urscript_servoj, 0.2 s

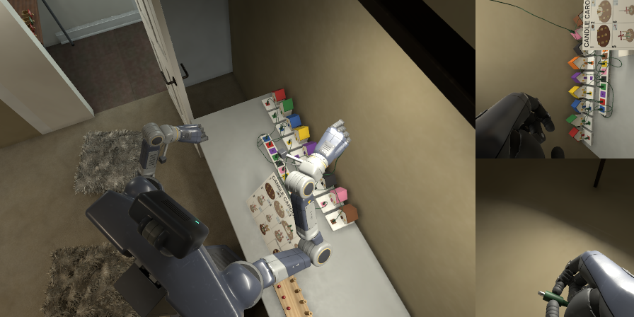R joints 21 74 -34 101 5 -70 31, 631 -164 772, 86 0 -50, 50 0 86, 1, tips 18 34 106, 19 56 108, 6 45 63, -10 44 56, -22 42 51. L joints 72 44 -35 125 66 -100 -60, 419 323 500, 56 33 -76, -50 87 1, 12, tips 17 -28 107, 17 -66 108, 6 -43 75, -10 -40 66, -21 -39 59. Torso joints 761. Base. Camera 47 -272 1607, 32 31 -89, 65 -76 -3
servoj([0.3675, 1.2842, -0.5878, 1.7546, 0.0947, -1.2199, 0.5388]) # right
rq_move(251) # right
set_thumb([0.018, 0.034, 0.106]) # right
set_index([0.019, 0.056, 0.108]) # right
set_middle([0.006, 0.045, 0.063]) # right
set_ring([-0.010, 0.044, 0.056]) # right
set_little([-0.022, 0.042, 0.051]) # right
servoj([1.2648, 0.7598, -0.6075, 2.1866, 1.1530, -1.7462, -1.0549]) # left
rq_move(224) # left
set_thumb([0.017, -0.028, 0.107]) # left
set_index([0.017, -0.066, 0.108]) # left
set_middle([0.006, -0.043, 0.075]) # left
set_ring([-0.010, -0.040, 0.066]) # left
set_little([-0.021, -0.039, 0.059]) # left
set_torso([0.761])
set_base([0.000, 0.000, 0.0000])

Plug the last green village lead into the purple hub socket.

servoj([0.3629, 1.2860, -0.5906, 1.7515, 0.0909, -1.2214, 0.5405]) # right
rq_move(255) # right
set_thumb([0.019, 0.039, 0.104]) # right
set_index([0.019, 0.051, 0.105]) # right
set_little([-0.022, 0.042, 0.052]) # right
servoj([1.2665, 0.7588, -0.6068, 2.1814, 1.1546, -1.7451, -1.0608]) # left
rq_move(225) # left
set_middle([0.006, -0.044, 0.075]) # left
set_base([0.012, 0.029, 0.0093])
